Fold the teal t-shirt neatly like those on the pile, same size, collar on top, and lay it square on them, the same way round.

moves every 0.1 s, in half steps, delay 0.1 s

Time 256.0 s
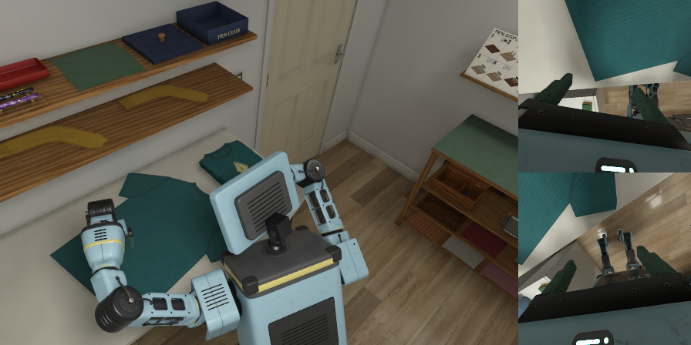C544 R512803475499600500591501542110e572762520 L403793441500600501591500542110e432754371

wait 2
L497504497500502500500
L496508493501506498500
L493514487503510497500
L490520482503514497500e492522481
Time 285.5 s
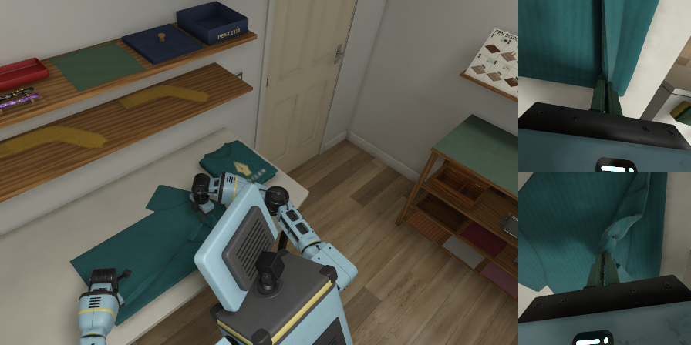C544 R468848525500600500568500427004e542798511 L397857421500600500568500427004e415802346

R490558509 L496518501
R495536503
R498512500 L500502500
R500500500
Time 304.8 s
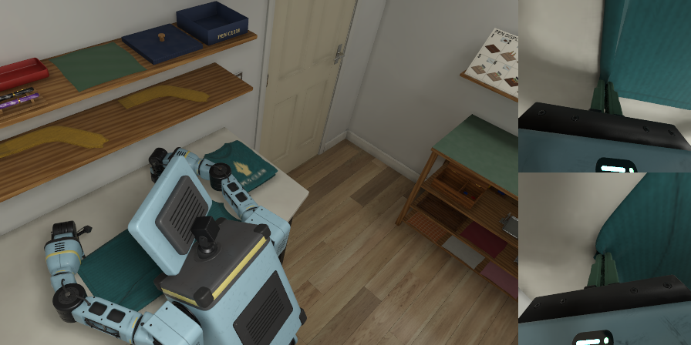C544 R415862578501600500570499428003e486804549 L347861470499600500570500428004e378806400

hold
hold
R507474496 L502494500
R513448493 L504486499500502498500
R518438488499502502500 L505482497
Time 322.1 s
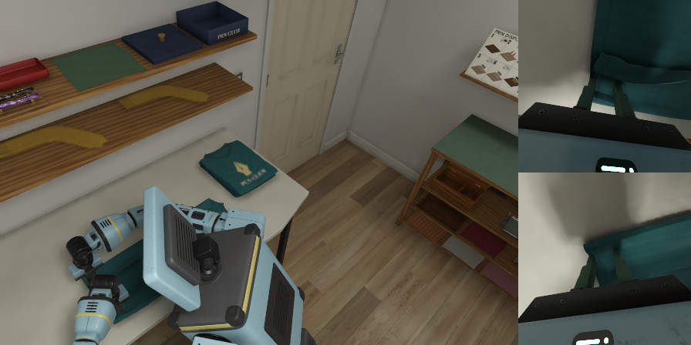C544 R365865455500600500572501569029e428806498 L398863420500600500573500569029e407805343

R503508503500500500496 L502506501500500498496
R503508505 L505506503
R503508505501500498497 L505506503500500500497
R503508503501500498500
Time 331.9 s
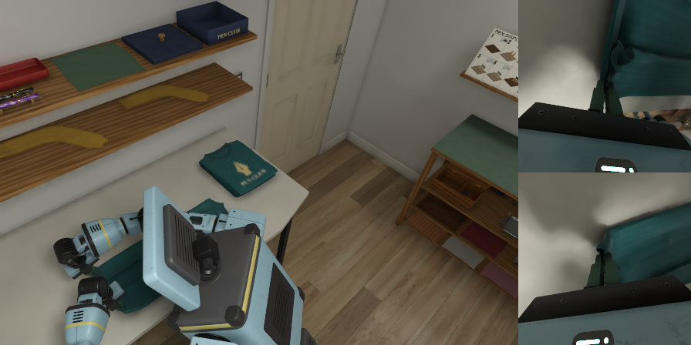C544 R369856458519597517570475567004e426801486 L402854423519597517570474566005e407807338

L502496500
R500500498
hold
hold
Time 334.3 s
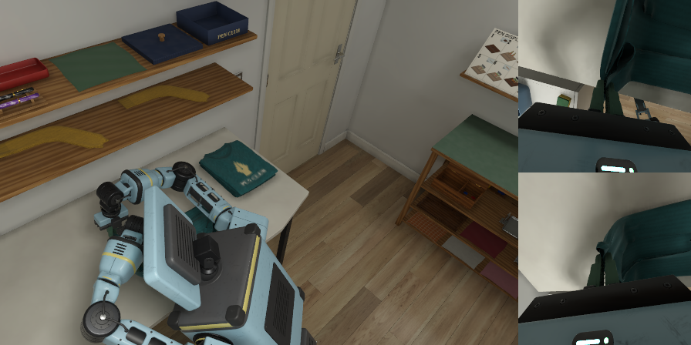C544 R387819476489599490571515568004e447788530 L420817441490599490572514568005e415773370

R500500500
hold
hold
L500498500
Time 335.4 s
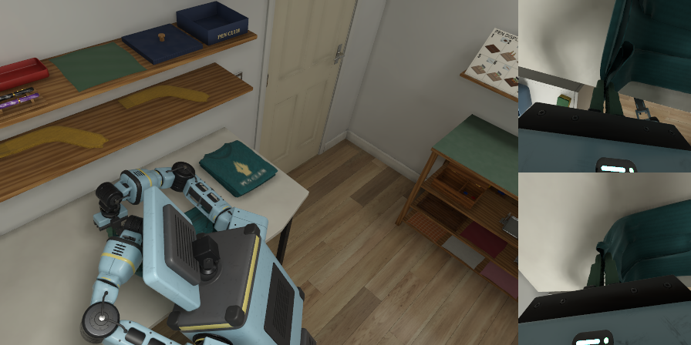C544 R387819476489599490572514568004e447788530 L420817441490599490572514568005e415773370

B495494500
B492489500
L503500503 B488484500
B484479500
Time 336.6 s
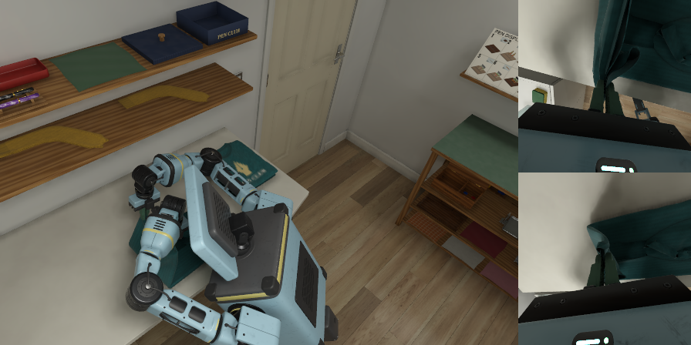C544 R416819504489599490572515568004e476788558 L449817469490599490572514568005e444773398

B472464500
B473465500
B474467500
B476470500
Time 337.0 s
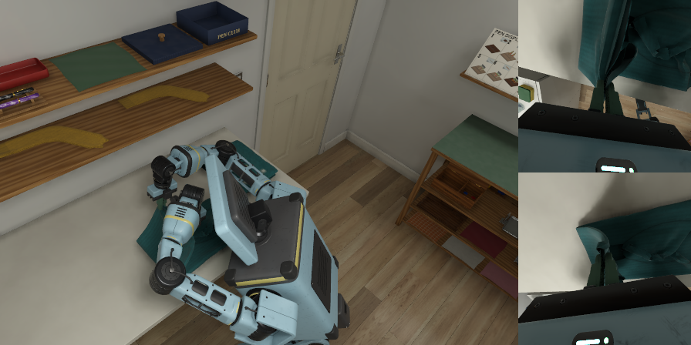C544 R431819518489599490571515568004e490788572 L463817483490599490572514568005e458773412

B479473500
B482476500
B485480500
B488484500
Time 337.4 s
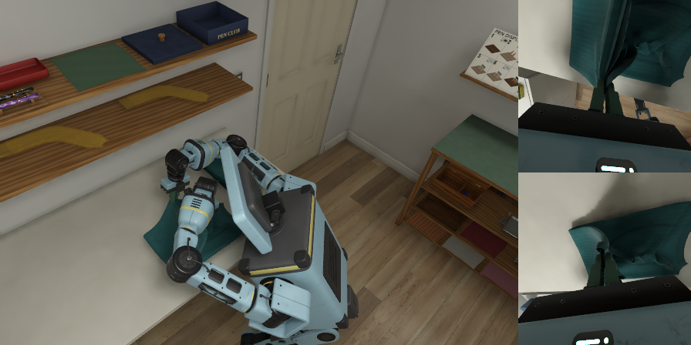C544 R440819527489599490571515568004e500788581 L473817492490599490572514568005e468773421

B491489500
B495494500
hold
hold
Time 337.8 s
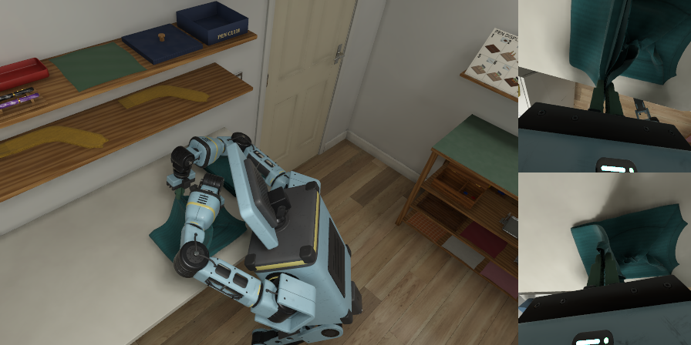C544 R443819530489599490571515568004e503788584 L476817495490599490572514568005e471773424

hold
hold
hold
hold
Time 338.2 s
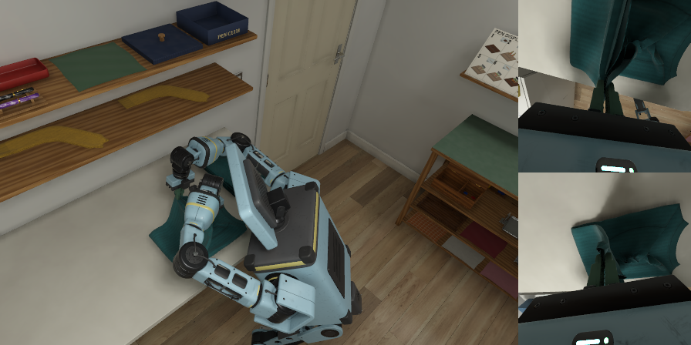C544 R443819529489599490571515568004e503788584 L476817495490599490572514568005e471773424

hold
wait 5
R500500498 L500500498
R497500495 L497500495 B499499499
R491500490 L494500491 B498497498
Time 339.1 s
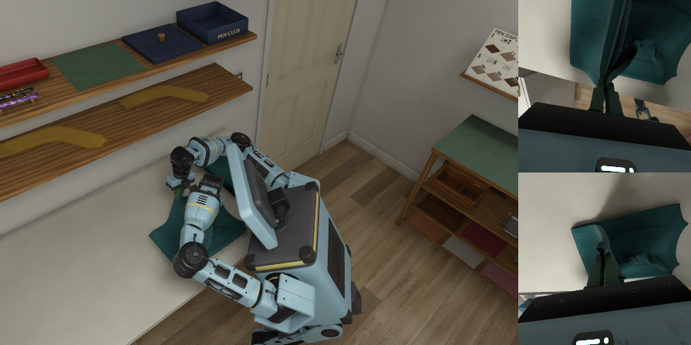C544 R443819529489599490572514568004e503788584 L476817494490599491572514568005e471773424

R489500486500498500500 L491500488500498500500 B497496496
R486500483 L489500486 B496495495
R482500477500498500500 L485500481500498500500 B495494495
R482500474500496502500 L482500477500496500500 B494492494
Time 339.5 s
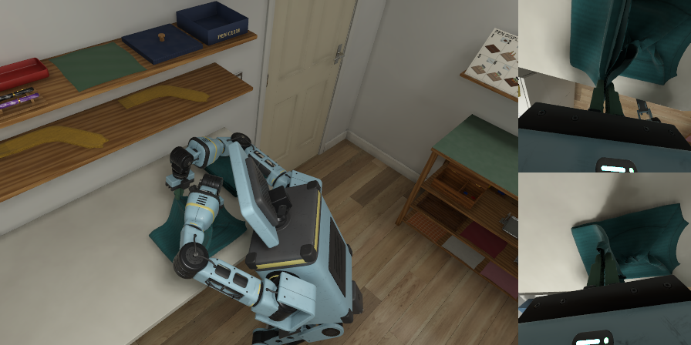C544 R442819529490599490572514568004e503787582 L475817494490599491572514568005e471774423

R479500472 L482500474 B493491493
R476500469498498500500 L481500472498496500500 B492490492
R473500465498496500500 L478498468 B491490491
R471498462 L476500467500496500500 B491489490
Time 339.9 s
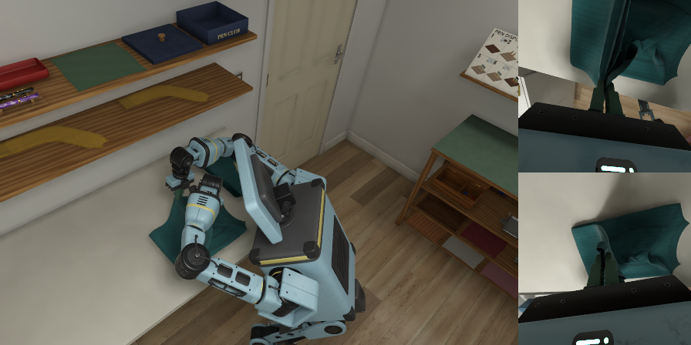C544 R443819529489599490571515569004e505787581 L476817494490599490572514568005e473775423

R470498460500496502500 L473500465 B490488490
R468500458500496500500 L473500465500496500500 B490488490
R468500458500496500500 L475500465500496500500 B490488490
R467500456500496502500 L472500461500496500500e498500464 B490488490
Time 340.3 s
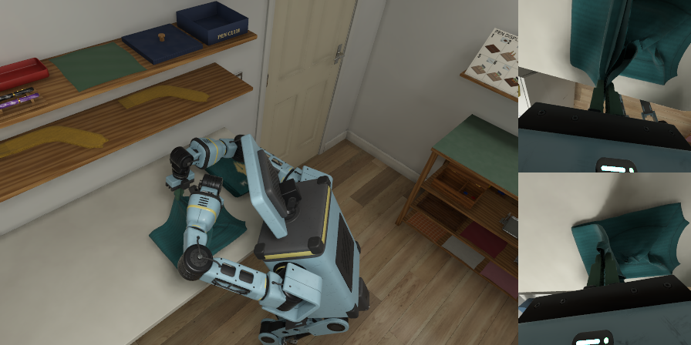C544 R443819529490599490572514568004e508786577 L476817494490599491572514568005e475776423

R467500456500496502500 L471500462500494500500e499498461 B490487489
R470500458500496500500 L473498463 B490487489
R470500460498496500500 L475500465498496500500 B490488490
R470500460499496502500 L475500465498496500500 B490488490
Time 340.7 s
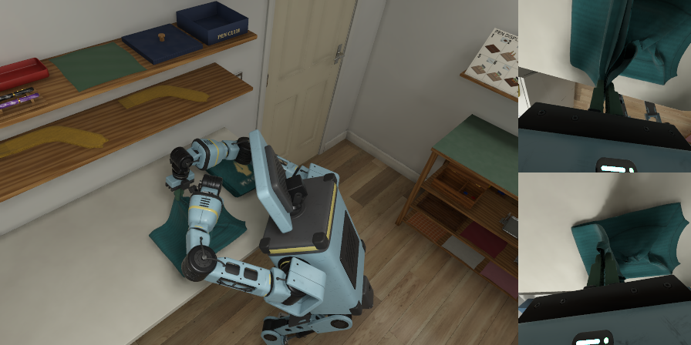C544 R443819529490599490572514568004e511785572 L476817494490599490572514568005e478776423

R470500460500496502500 L473500465500496500500 B490489490
R471500464500496500500 L476500469500496500500 B491489491
R474500467500496500500 L479500470500496500500 B492490492
R477500471 L480500474 B493491493
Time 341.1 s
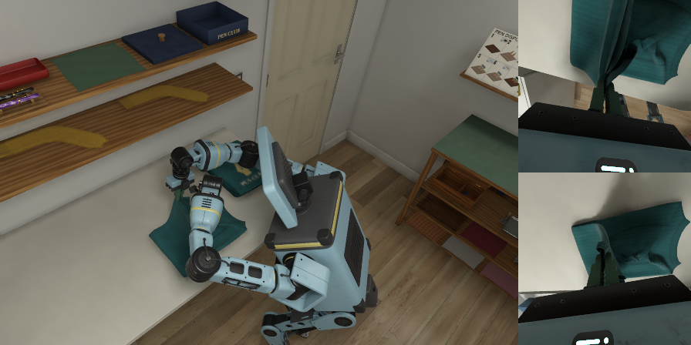C544 R443819529490599490571514569004e515785566 L476817494490599490572514568005e481778423

R480500474500498502500 L482500477500498500500 B494492493
R482500475 L485500481500498500500 B494493494
R485500481500498500500 L488500482 B495494495
R488500484500498500500 L491500486500498500500 B496496496
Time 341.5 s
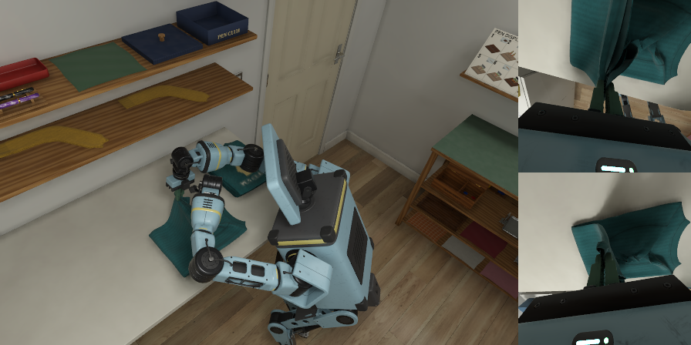C544 R443819529489599490571514568004e519784559 L476817494490599491572514568005e483779423

R491500490 L494500491 B498497497
R494500493 L495500495
hold
hold
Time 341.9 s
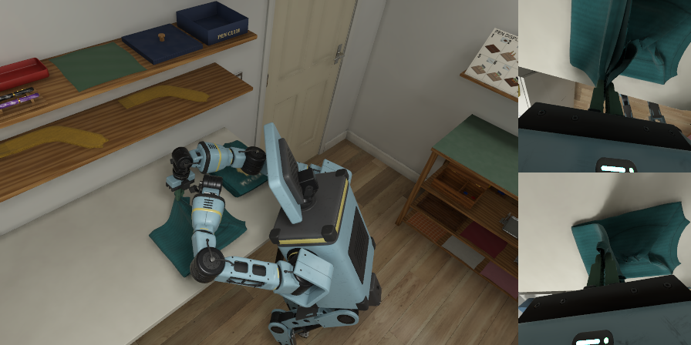C544 R443819529489599490572514568004e519784557 L476817494490599491572513568005e484779424

L500500498
hold
hold
hold
hold
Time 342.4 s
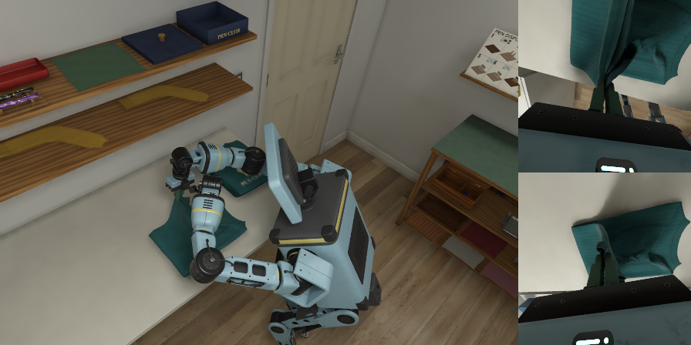C544 R443819529489599490571514568004e519784557 L476817494490599491572513568005e484779423

hold
R514500515499500502500 L514500515499500502500e506480515
R528500532495498505500 L530500532495498505500e510466533
R534500541493498506500 L536500541494498508500e508472543
R534502539493500506500 L533502537496498507500e506482544
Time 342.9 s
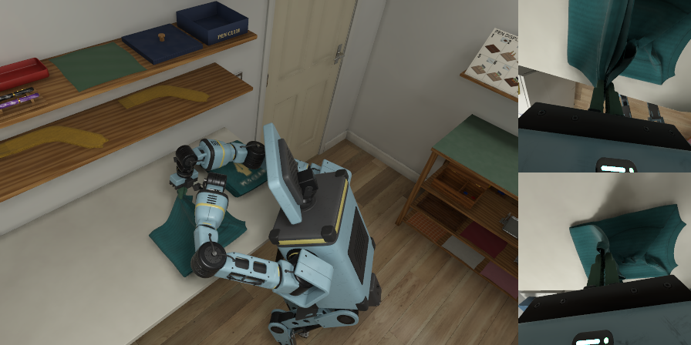C544 R448819534486598488570518569004e522785572 L481817499487598488571518568005e485774429

R530506532495500503500 L530504530495498505500e506486542
R527506529495498503500 L529504528495500505500
R527506529495498505500 L530506530495500505500
R528508531493500506500 L527508529495498505500
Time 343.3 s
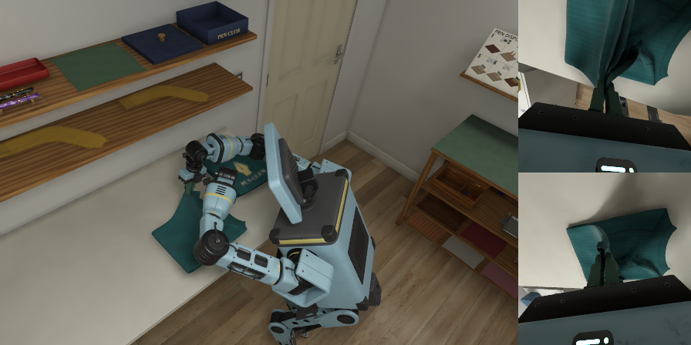C544 R454820540482597484569523568004e527788587 L487818506483597484569524568005e487772438

R525514527493500506500 L527514527495500505500
R524522525493500506500 L526522525496500507500
R523532521495498505500 L524532523493500506500
R521536522495500505500 L524536523493500506500
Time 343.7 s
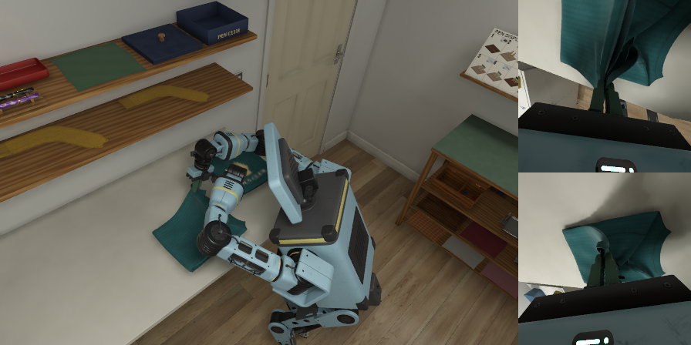C544 R460825546478596480568530567004e532793599 L493823511478595480568530567005e488772447

R521540522493500506500 L523540521495500505500
R521540520493500506500 L521542520495500505500e507510537
R519540518493500506500 L521540520495500505500e509506537
R519538518495500505500 L521536518495500505500
